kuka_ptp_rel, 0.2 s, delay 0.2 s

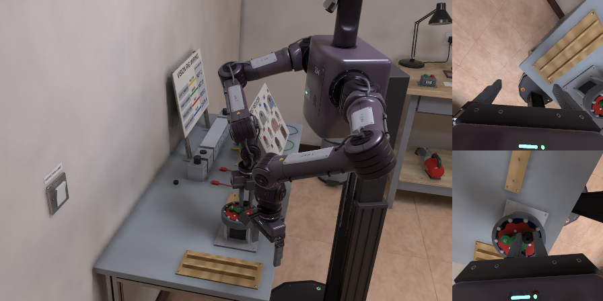R joints 73 9 -107 97 -72 -20 84, 336 23 135, 1 0 -100, -100 -6 -1, 22. L joints 91 76 -123 121 -62 -15 -28, 328 322 171, -1 -1 -100, 36 -93 0, 109. Torso joints 878. Base. Camera 608 1370 1069, -13 -87 -47, -99 13 3

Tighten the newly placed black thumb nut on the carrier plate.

R: PTP_REL {A1 -1.41, A2 0.59, A3 1.72, A4 -0.50, A5 -1.24, A6 -0.68, A7 8.86}
R: GRIP(0.4)
